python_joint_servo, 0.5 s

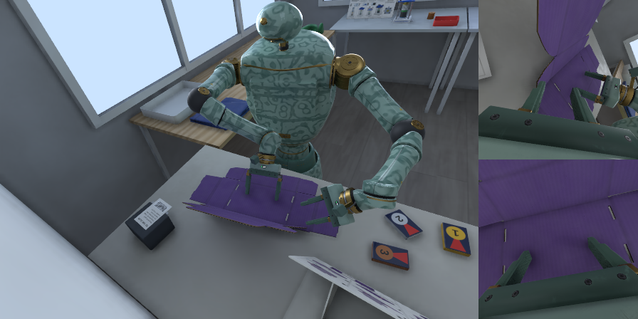R joints 111 3 -124 107 71 -85 146, 524 5 799, 64 0 -77, 0 -100 0, 106. L joints 74 44 -58 72 141 -83 -8, 616 192 873, 8 -81 -58, -73 -44 51, 48. Torso joints 220. Base. Camera 1076 256 1508, -66 -38 -65, -37 91 -15
right.servo_j([1.940, 0.048, -2.162, 1.874, 1.244, -1.489, 2.556])
right.gripper.move(0.106)
left.servo_j([1.285, 0.769, -1.007, 1.262, 2.459, -1.449, -0.134])
left.gripper.move(0.048)
torso.move(0.220)
base.move(0.000, 0.000, 0.000)

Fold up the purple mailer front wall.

right.servo_j([2.046, 0.155, -2.101, 2.033, 1.320, -1.341, 2.216])
right.gripper.move(0.080)
left.servo_j([1.376, 0.780, -1.067, 1.358, 2.372, -1.622, -0.177])
